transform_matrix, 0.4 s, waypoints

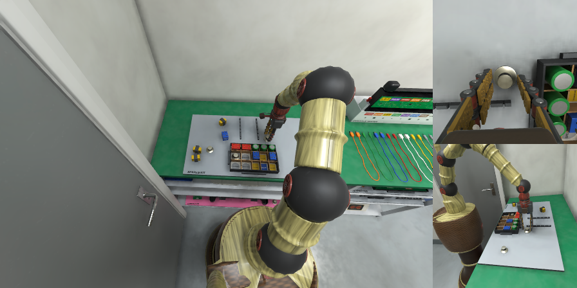R 587 -234 902, -1 0 -100, -98 21 1, 42. Base. Camera 48 177 1736, 53 -9 -84, -16 -99 0
matrix: -0.210 -0.978 -0.005 0.587 -0.978 0.210 -0.001 -0.234 0.002 0.005 -1.000 0.902; gripper: 0.042
base: 0.000 0.000 0.000

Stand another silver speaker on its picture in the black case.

matrix: -0.210 -0.978 -0.005 0.587 -0.978 0.210 -0.001 -0.234 0.002 0.005 -1.000 0.900; gripper: 0.019
